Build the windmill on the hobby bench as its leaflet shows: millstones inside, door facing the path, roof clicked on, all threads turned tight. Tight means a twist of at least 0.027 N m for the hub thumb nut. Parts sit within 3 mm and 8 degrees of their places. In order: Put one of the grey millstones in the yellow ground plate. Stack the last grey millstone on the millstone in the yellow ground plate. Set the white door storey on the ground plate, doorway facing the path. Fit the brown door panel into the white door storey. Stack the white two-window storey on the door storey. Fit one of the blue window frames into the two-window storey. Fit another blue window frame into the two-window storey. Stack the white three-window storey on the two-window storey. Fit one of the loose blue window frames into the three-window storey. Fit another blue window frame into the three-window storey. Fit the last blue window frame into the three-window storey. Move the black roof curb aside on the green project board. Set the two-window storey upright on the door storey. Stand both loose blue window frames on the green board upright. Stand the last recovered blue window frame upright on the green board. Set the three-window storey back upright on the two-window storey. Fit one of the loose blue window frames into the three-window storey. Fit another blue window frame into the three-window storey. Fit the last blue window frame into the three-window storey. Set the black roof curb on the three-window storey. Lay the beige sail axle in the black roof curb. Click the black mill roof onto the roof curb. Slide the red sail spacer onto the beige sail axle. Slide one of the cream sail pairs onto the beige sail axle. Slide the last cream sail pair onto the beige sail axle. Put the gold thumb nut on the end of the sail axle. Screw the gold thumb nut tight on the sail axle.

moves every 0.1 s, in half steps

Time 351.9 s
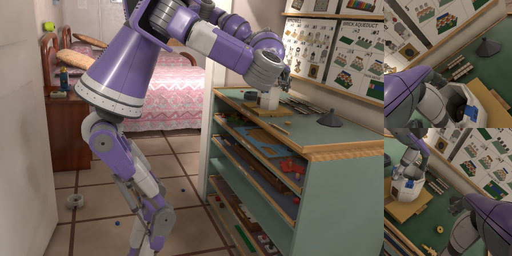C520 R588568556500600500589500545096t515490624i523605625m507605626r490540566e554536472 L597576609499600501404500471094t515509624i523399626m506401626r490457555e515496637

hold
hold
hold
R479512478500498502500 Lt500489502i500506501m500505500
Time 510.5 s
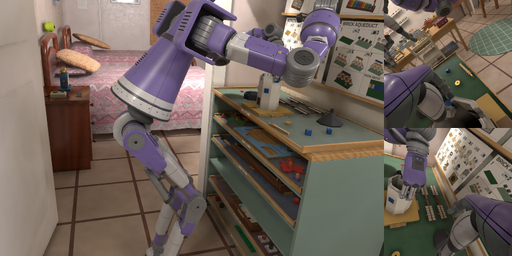C520 R624541558500600500545500589094t514492624i523600626m506602625r490540566e585535485 L600564598500600500474500597011t515467624i523440625m506441625r490457555e542549658

R496562461500486500500t500513501i500487500m500488500 Lt500501500i500499500m500499500
R496572453500486500500i500490500m500488500e460526445 L500496500t500501500i500498500m500498500
R494582450500486500500i500490500m500488500e455524442 L498482500t500502500i500497500m500497500
R494580450500486500500i500488500m500488500 L498464500500498500500t500502500i500497500m500497500
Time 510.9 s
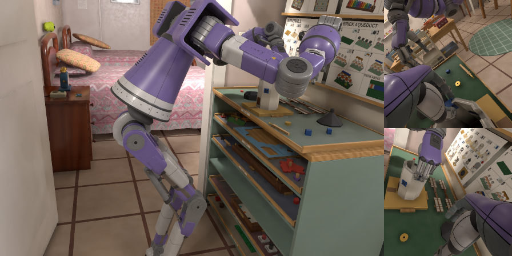C520 R623556549500600500535500594066t515505626i523585626m506586625r490540566e577541475 L600562598500600500474500597016t515469624i523438625m506438625r490457555e542548658

R494580450500486500500t500501498i500490500m500488500 L500452500t500505500i500494500m500494500r500501504
R496582451500488500500t500507499i500489500m500488500 L499454504500496500500r500501505
R495582455500488502500t500511500i500490500m500489500 L498458524500488500500i500497500r500501505
R495584457500488500500t500511500i500494500m500495500 L494464548500478500500r500501506e480478533
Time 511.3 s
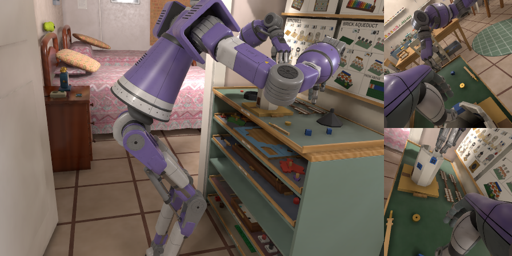C520 R622573538500600500526500596045t515512624i523572626m506572626r490540566e568544466 L600552601500600500468501595025t515473624i523433625m506433625r490458561e544544659

R494584461500488500500t500512500i500496500m500496500 L490474575500470500500r500501505e460482548
R496584465500488500500t500511500 L487486593500468502500r500501504
R498578477500490500500t500502499i500497499m500496499 L487494603500468502500r500501502
R498566489t500501500i500499500m500499500 L487500605500468500500
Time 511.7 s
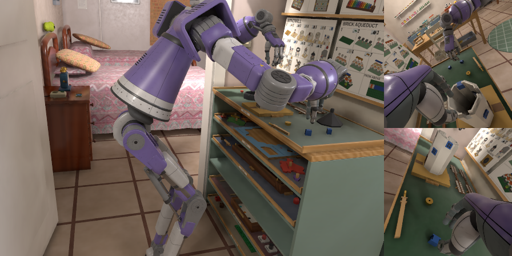C520 R621590532500600500519500598032t515521624i523568625m506569625r490540566e562548463 L597550621500600499447501585026t515473624i523433625m506433625r490460565e533541669

R498538498498498500500t500501500 L487502603500468500500r500500501
Rt501508499i500498499m500498499r500500499 L487504605500470500500
Rt500502500i500501500m500501500r500500501 L487506603502470500500
Rt500501500m500501500 L487508603502470500500
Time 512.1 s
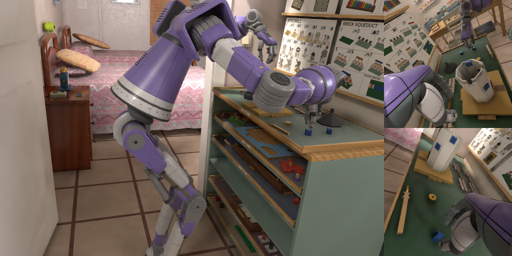C520 R621593532500600500519500598028t515525624i523568625m506568625r490540566e561549463 L595551643500600500429501571026t515473624i523433625m506433625r490460566e521540678

Rr500500501 L487510605502468500500
L488510599500468500500
L490508585500466500500
L491508567500470500500
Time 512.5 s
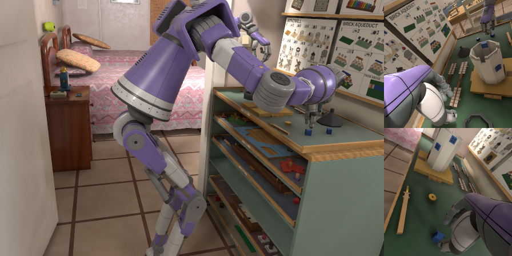C520 R621593532500600500519500598031t515524624i523570626m506569625r490540566e561549463 L592552662501600499415501552026t515473624i523433625m506433625r490460566e510539682

L496504536502482500500
L498502514
hold
L500500500500500500500
R500502500t500503500i500497500m500498500 L500500498
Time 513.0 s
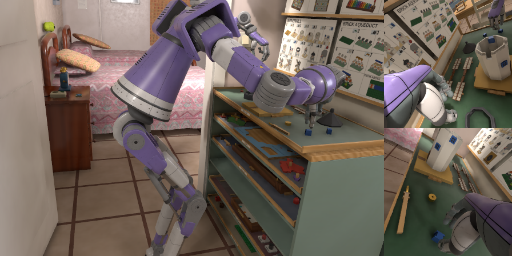C520 R621593532500600500519500598031t515524624i523570626m506569625r490540566e561549463 L592553665500600500412500548026t515473624i523433625m506433625r490460566e507538683

R498518500i500498500m500499500r500500499
R498534498502500500500t500507499i500496499m500497499r500500498
R498538500t500501500i500499500m501500500r499500500
R500532500t500503499i500497499m500498499r500500499
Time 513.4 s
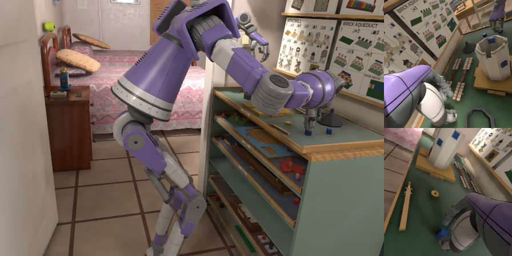C520 R620598532500600500519500598023t515529624i523566625m506567625r490540565e560551464 L592553665500600500412500548026t515473624i523433625m506433625r490460566e507538683

R500520500t500499501i500500501m500499501r500500501
Rt500502500i500499500m500499500
Rt500506499i500498500m500498500r500500498
Rt500499500i501500500m500499500r500500501
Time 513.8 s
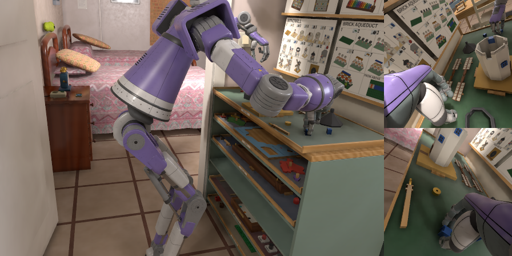C520 R620601532500600500519500598020t515530624i523565625m506566625r490540566e560552464 L592553665500600500412500548026t515473624i523433625m506433625r490460566e507538683

Rt500500501i500498500m500498500r500500501
Rt500501501i500496500m500496500
Ri500495500m500496500
Rt500505500i500495500m500496500
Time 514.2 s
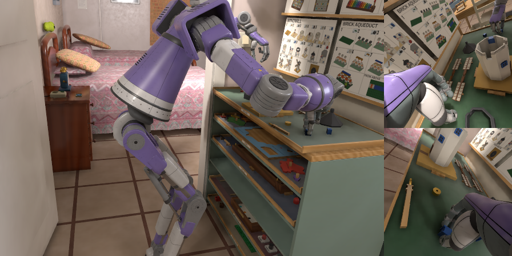C520 R620601532500600500519500598015t515532625i524561625m506562625r490540566e560552464 L592553665500600500412500548026t515473624i523433625m506433625r490460566e507538683

Rt500505500i500495500m500496500
Rt500500499i500499500m500496500
Rt500504498i500498499m500499499r500500499
Rt501508497i499496498m500498498r500500498
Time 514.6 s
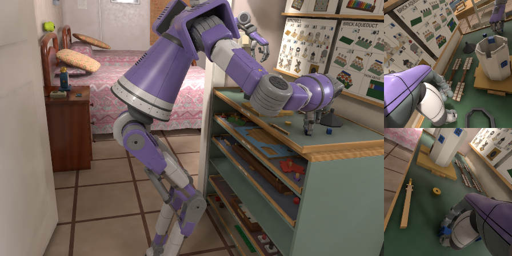C520 R620601532500600500519500598013t515532624i524559626m506560625r490540566e560552464 L592553665500600500412500548026t515473624i523433625m506433625r490460566e507538683

Rt501514496i499495498m500497498r500500497
Rr500500497
R500496502t501511497i499495498m499496498r500500497
R497476504500498500500i499494498m499495498r500500497
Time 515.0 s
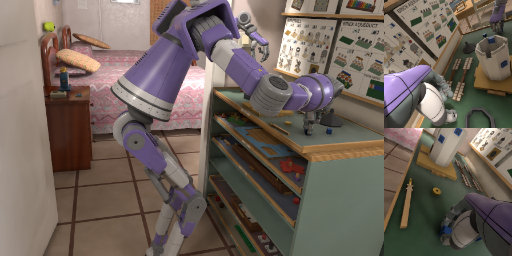C520 R620601532500600500519500598011t515534624i524560625m507561625r490540563e560552464 L592553665500600500412500548026t515473624i523433625m506433625r490460566e507538683

R496452510500496500500r500500497
R491432529500492500500r500500497
R485422552500488500500
R480424572500488502500r500501497
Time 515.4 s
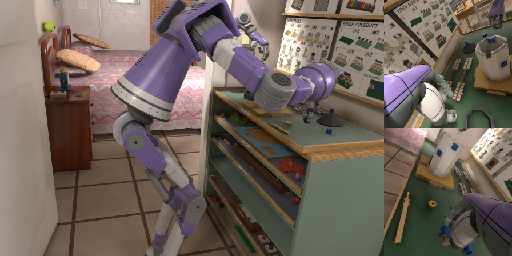C520 R618588538500600500513500599011t515534624i524559625m506560625r490540559e564550466 L592553665500600500412500548026t515473624i523433625m506433625r490460566e507538683

R476428581500488502500
R471434587500488500500
R471438588500486500500r500501499
R471442592502486500500
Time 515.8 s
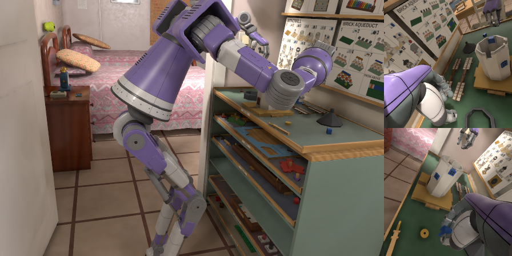C520 R613574555500600500504500600011t515534624i524559625m506560625r490542557e573550476 L592553665500600500412500548026t515473624i523433625m506433625r490460566e507538683

R472444593502488500500
R472448593500488500500r500501499
R470448596500486500500
R470452594500488500500
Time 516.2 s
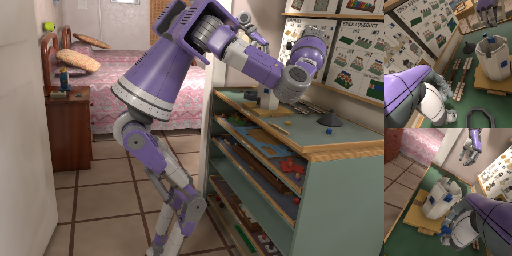C520 R607563575500600500495500600011t515534624i524559625m506560625r490543556e583548493 L592553665500600500412500548026t515473624i523433625m506433625r490460566e507538683

R470454596502488500500
R470456598502486500500
R470460598502486500500e525468591
R469466600500486500500
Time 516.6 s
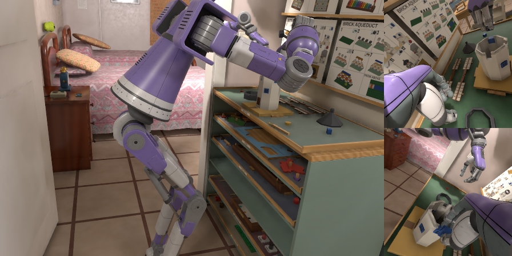C520 R601554596499600500485500599011t515534624i524559625m506560625r490543556e590543512 L592553665500600500412500548026t515473624i523433625m506433625r490460566e507538683

R469472602500486498500
R470486596502486498500
R471502587502484500500
R480524558502488500500
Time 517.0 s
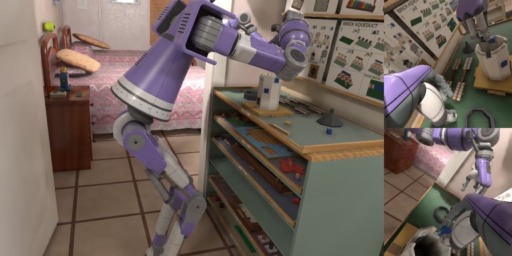C520 R595550616499600500474500597011t515534624i524559625m506560625r490543556e591539531 L592553665500600500412500548026t515473624i523433625m506433625r490460566e507539683

R491538529502492500500
R498530510
hold
R500500500500500498500
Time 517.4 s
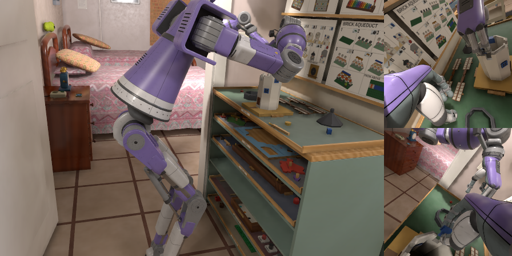C520 R594556620499600501471499596011t515534624i524559625m506560625r490543556e589541534 L592553665500600500412500548026t515473624i523433625m506433625r490460566e507539683

hold
R500502498
R500508498500504502500
R500514498498506502500
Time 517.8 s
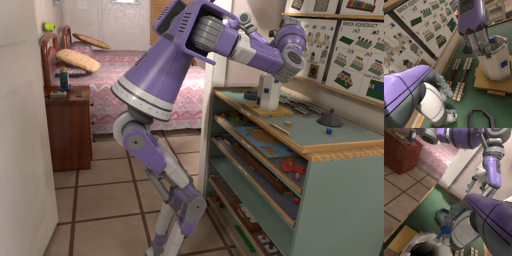C520 R594556620499600501472499596011t515534624i524559625m506560625r490543556e589541533 L592553665500600500412500548026t515473624i523433625m506433625r490460566e507539683

R500516498
R500512498500502500500
R500510500
R500510500
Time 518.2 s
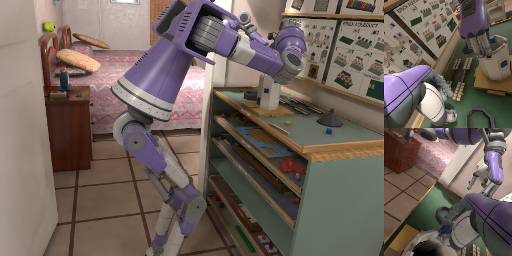C520 R594559619499600500474500597011t515534624i524559625m506560625r490543556e589543532 L592553665500600500412500548026t515473624i523433625m506433625r490460566e507539683

hold
hold
hold
R500510500
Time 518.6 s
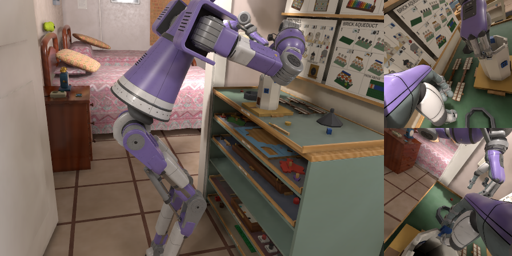C520 R594560619499600500474500597011t515534624i524559625m506560625r490543556e589544532 L592553665500600500412500548026t515473624i523433625m506433625r490460566e507539683

R502522500498500502500
R502526500
R500520502
R500512500
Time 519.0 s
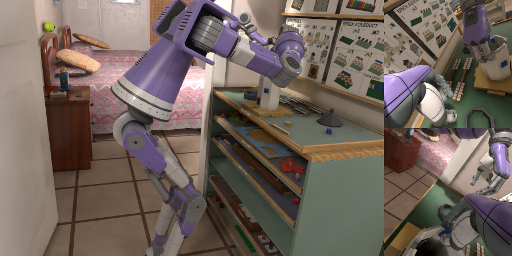C520 R594565619498600499474500597011t515534624i524559625m506560625r490543556e588546532 L592553665500600500412500548026t515473624i523433625m506433625r490460566e507539683

R500504500
hold
hold
Rt500505499i499497499m500498499
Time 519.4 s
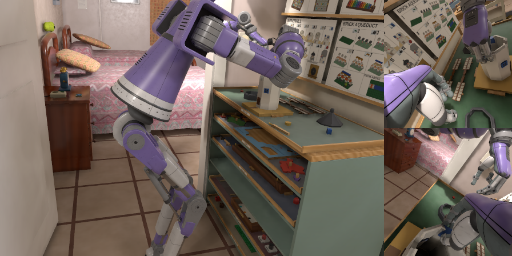C520 R594565619498600499474500597011t515534624i524559625m506560625r490543556e588546532 L592553665500600500412500548026t515473624i523433625m506433625r490460566e507539683

R500500500500502502500t500501500i500499500m500499500
Rt500499500i500501500m500501500
R500498500500500500500t500499500i500502500m500502500
R500480500t500498500i500503500m500503500
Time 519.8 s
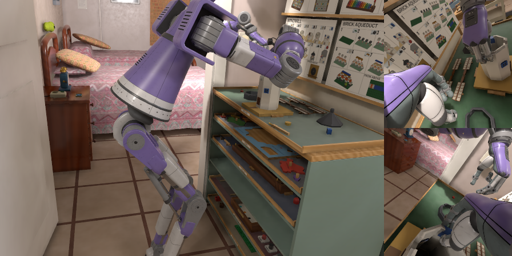C520 R594564619498600499474500597014t515532624i524561625m506562625r490543556e588546532 L592553665500600500412500548026t515473624i523433625m506433625r490460566e507539683

R500460500t500498500i500503500m500503500
R500450500500502500500t500495500i500505500m500505500r500498504
R503452496500508500500r500499505
R512456478500524500500i500503500r500499506
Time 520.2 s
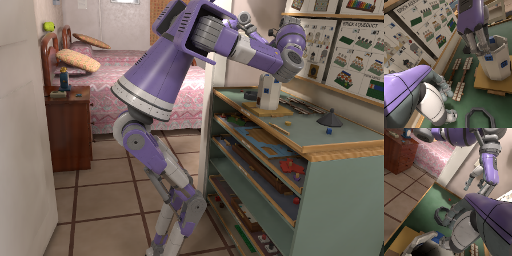C520 R594554619498600499478500598024t515528624i524566625m506567625r490542560e589541533 L592553665500600500412500548026t515473624i523433625m506433625r490460566e507539683

R524466453500540500500t500498500i500502500r500499506
R536486427500552500500r500499505
R545506410500556500500
R548520405498556500500e496516400
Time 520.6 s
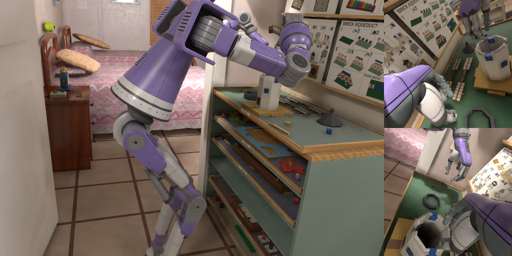C520 R602553603498600500516500599026t515526624i524567625m506567625r490541565e591542519 L592553665500600500412500548026t515473624i523433625m506433625r490460566e507539683

R548526405498554500500m500500501
R548530407498552500500
R550532405498552498500
R548532407498552498500
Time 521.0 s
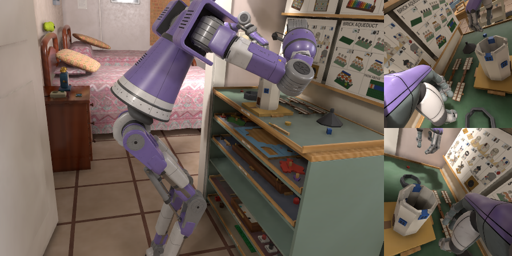C520 R612559583499600500551500586026t515526624i524567625m506567626r490541565e587545500 L592553665500600500412500548026t515473624i523433625m506433625r490460566e507539683

R548536405500554500500r500499501
R548536405500556500500
R545534410498556500500
R536526431498552498500
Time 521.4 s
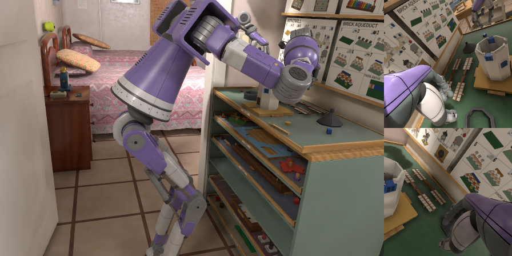C520 R622566564499600500581500559026t515526624i524567625m506567626r490540566e580548485 L592553665500600500412500548026t515473624i523433625m506433625r490460566e507539683

R524518455498542498500
R512510478498526500500
hold
R500502498
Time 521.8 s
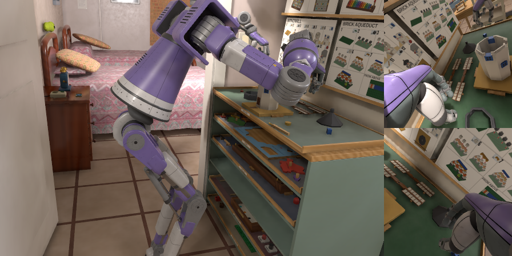C520 R624568560500600500589500545026t515526624i524567625m506567626r490540566e579549483 L592553665500600500412500548026t515473624i523433625m506433625r490460566e507539683

R500500500
Re501492496
Re505470485
Re508450475
Re510442475
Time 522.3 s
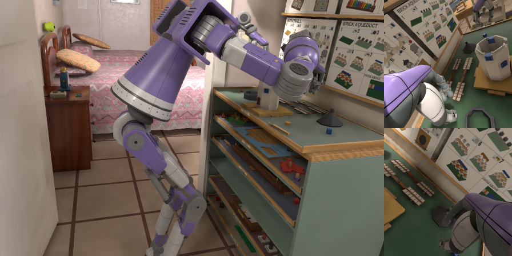C520 R624568560500600500589500545026t515526624i524567625m506567626r490540566e580543481 L592553665500600500412500548026t515473624i523433625m506433625r490460566e507539683

Re508442477
Re507442481
Re505444485 Le498494502
Re504444488
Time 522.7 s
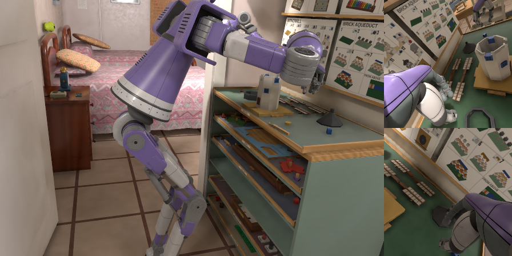C520 R624568560500600499589500545026t515526624i524567625m506567626r490540566e581531477 L592553665500600500412500548026t515473624i523433625m506433625r490460566e507538683

Re504446490
Re503446492
Re503448496
Re502448500
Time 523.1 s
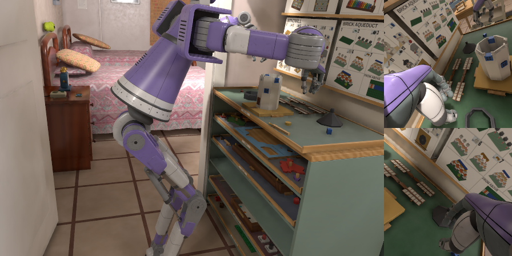C520 R624568560500600500589500545026t515526624i524567625m506567626r490540566e582520475 L592553665500600500412500548026t515473624i523433625m506433625r490460566e507538684

Re500452500
hold
hold
hold
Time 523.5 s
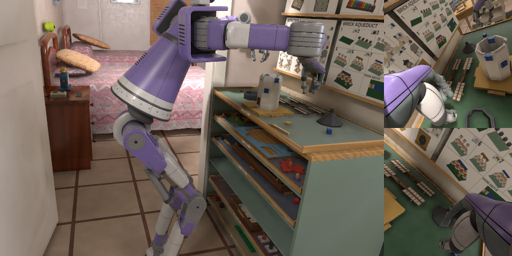C520 R624568560500600500589500545026t515526624i524567625m506567626r490540566e582514475 L592553665500600500412500548026t515473624i523433625m506433625r490460566e507538684

hold
R510508489500514498500t500498500i500501500m500501500
R522520477500530498500i500502500m500502500
R539534462500540500500e503510505
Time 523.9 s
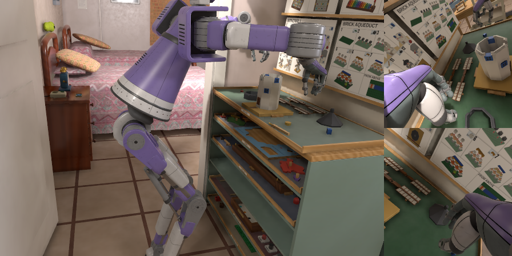C520 R626570557500600500593500536028t514525624i524568625m506568626r490540566e582515476 L592553665500600500412500548026t515473624i523433625m506433625r490460566e507538684

R551544450500546500500e502514502
R556550440500550500500e502518502
R554552444500548498500e505520509
R551560448500546500500
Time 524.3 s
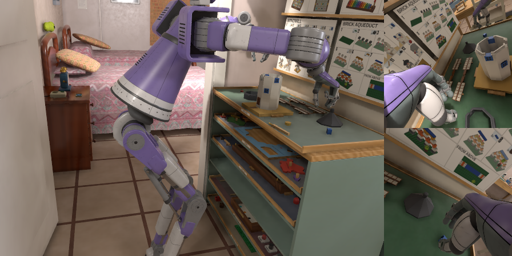C520 R637579546500600500600500503030t514524624i524569625m506569626r490540566e582518476 L592553665500600500412500548026t515473624i523433625m506433625r490460566e507538684

R546560453500544498500
R532558467498534498500
R517550485498522498500
R505530497500510500500
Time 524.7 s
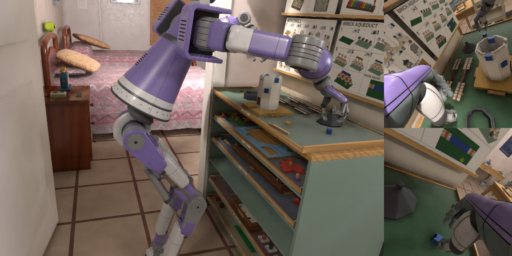C520 R644591539501600500598499478030t514524624i524569625m506569626r490540566e584524480 L592553665500600500412500548026t515473624i523433625m506433625r490460566e507538684

R500512500
hold
hold
R498518498t501502500m500499499
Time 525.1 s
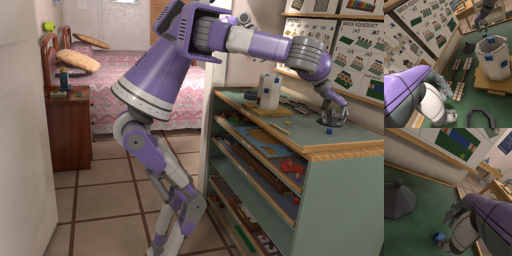C520 R644593539500600500597500477030t514524624i524569625m506569626r490540566e584525480 L592553665500600500412500548026t515473624i523433625m506433625r490460566e507538684

R498534498t501506499i500498500m500497499r500501499
R498542498t501503500m500497500r500501500
R500534500t500502500i500499500m500499500e503506507
R500522500t500505499i500497499m500498499r500500499e503502507
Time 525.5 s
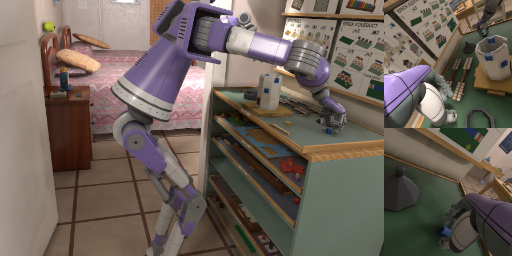C520 R644601539500600500597500477024t515528624i524568625m506567625r490541566e584528481 L592553665500600500412500548026t515473624i523433625m506433625r490460566e507538684

Rt500501500i500499500m500499500r500499500
Rt500504499i500498500m500497500r500500499
Rt500497501i500500501m500500501r500500501
Rt500500501i500499500m500498500
Rt500502501i500496500m500496500
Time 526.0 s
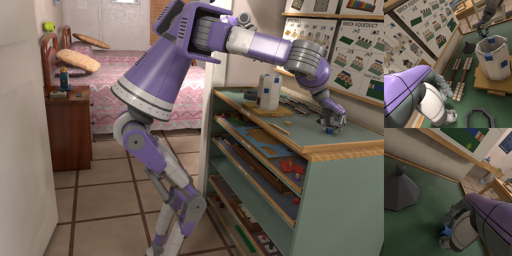C520 R644601539500600500597500477020t515530625i524566625m506564625r490540566e585528482 L592553665500600500412500548026t515473624i523433625m506433625r490460566e507538684

Rt500504500i500495500m500495500
Rt500506500m500495500
Rt500505500i500495500m500495500
Rt499500500i500495500m501500500
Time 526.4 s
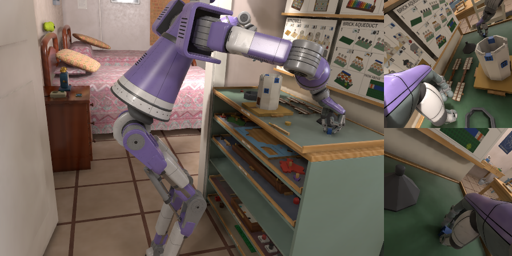C520 R644601539500600500597500477012t515533625i524561626m506560626r490540566e585528482 L592553665500600500412500548026t515473624i523433625m506433625r490460566e507538684

Rt500503498i500498499m500499499
Rt501509497i499498499m500497498r500500498
Rt502514496i499497499m499494498r500500497
Ri499495499
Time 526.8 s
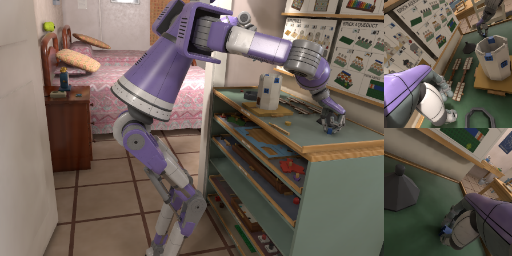C520 R644601539500600500597500477011t515535624i524561626m506560625r490540564e585528482 L592553665500600500412500548026t515473624i523433625m506433625r490460566e507538684

R498496500i499494498m500494498r500500497
R497474504500498500500r500500497
R492450509500496500500
R475430528500490500500m499494497r500500497
